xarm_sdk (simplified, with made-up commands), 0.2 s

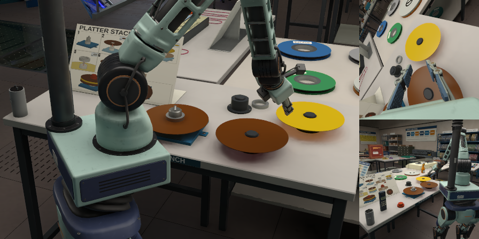R 588 135 148, 58 43 -69, 18 -90 -41, 47. Base. Camera -286 -936 768, 39 80 -45, 90 -44 1
arm.set_servo_cartesian([588.3, 135.2, 147.5, -149.5, -36.7, -7.9])
arm.set_gripper_position(287)
base.move(0.0, 0.0, 0.0)

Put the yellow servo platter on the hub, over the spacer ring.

arm.set_servo_cartesian([615.2, 105.9, 126.8, -138.0, -35.4, -16.9])
